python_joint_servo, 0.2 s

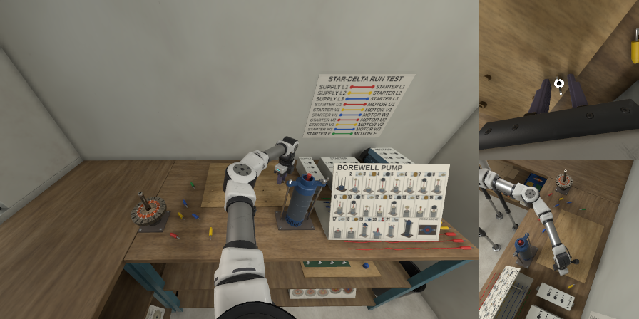R joints -22 90 100 53 84 82 -90, 914 -47 24, 1 0 -100, 86 -51 0, 30. Torso joints 637. Base. Camera 255 21 624, 78 19 -59, 24 -97 0
arm.servo_j([-0.384, 1.574, 1.744, 0.924, 1.471, 1.431, -1.572])
arm.gripper.move(0.030)
torso.move(0.637)
base.move(0.000, 0.000, 0.000)

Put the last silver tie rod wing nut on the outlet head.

arm.gripper.move(0.000)
